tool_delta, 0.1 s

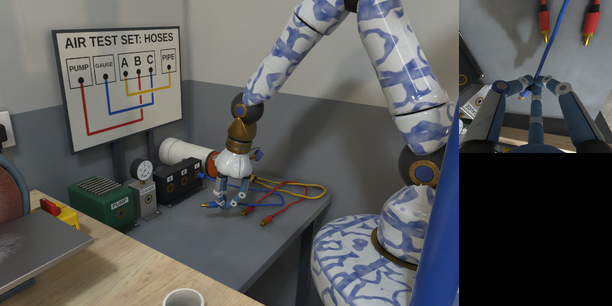R -8 441 809, -20 98 6, 27 12 -95, 1, tips 0 -13 148, 7 3 147, -3 4 148. Base. Camera 506, 0 36 93, 100 -1 0

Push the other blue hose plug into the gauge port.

R467496497511490527537t500530480i466481468m534478466 B500500500
